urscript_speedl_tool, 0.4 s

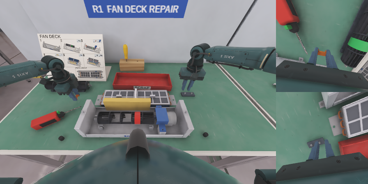R 276 418 421, 2 100 -8, -99 3 13, 20. L -351 444 380, 2 100 1, -1 -1 100, 26. Base. Head 0 47. Camera 494, 0 73 68, 100 0 0

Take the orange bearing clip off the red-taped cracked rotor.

speedl(in_tool([0.126, 0.099, -0.044, 0.03, -0.05, -1.14]), a=5) # right
rq_move(96) # right
speedl(in_tool([0.011, 0.009, 0.074, -0.01, 0.00, 0.00]), a=5) # left
rq_move(255) # left
set_base([0.000, 0.000, 0.000])
set_head([0.00, 0.00])
